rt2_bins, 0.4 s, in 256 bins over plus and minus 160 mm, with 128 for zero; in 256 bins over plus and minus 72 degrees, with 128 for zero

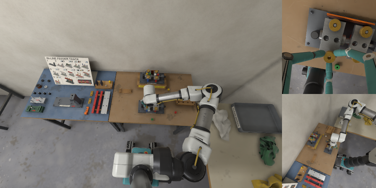R 448 -36 123, 0 0 -100, -31 -95 0, 22, tips 0 -16 199, 15 9 199, -16 10 199. Base. Camera 41 -3 1168, 45 3 -89, 5 -100 0

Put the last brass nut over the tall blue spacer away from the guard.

0 128 129 121 127 130 128 245 128 128 128 128 128 128 128 128 128 128 128 128
